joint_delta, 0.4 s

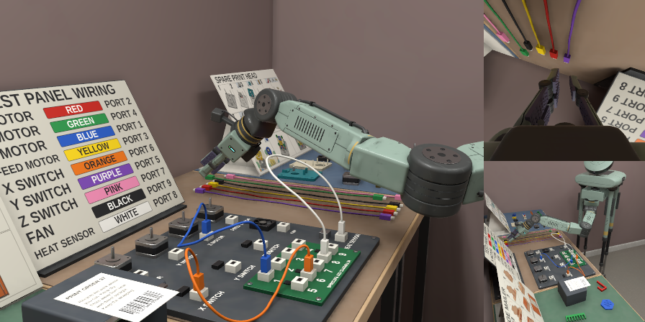R joints -18 84 75 86 -70 -55 140, 861 -385 919, 46 -63 -63, 58 75 -32, 18. Torso joints 598. Base. Camera 1065 800 1199, -23 -95 -22, -97 23 0

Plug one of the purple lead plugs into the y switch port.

R479467512527542555519500 B500500500
